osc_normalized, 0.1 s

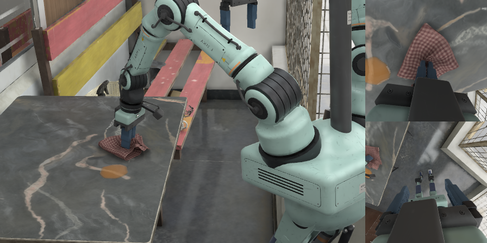R 363 -74 1102, 0 0 -100, 0 -100 0, 94. L 464 289 789, 21 4 -98, 40 -92 5, 7. Camera -993 1151 1565, 74 -55 -39, -60 -80 -3

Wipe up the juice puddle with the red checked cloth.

[0.000, 0.000, 0.000, 0.000, 0.000, 0.000, -1.00, -0.117, 0.090, -0.002, -0.010, 0.050, 0.047, 0.89]
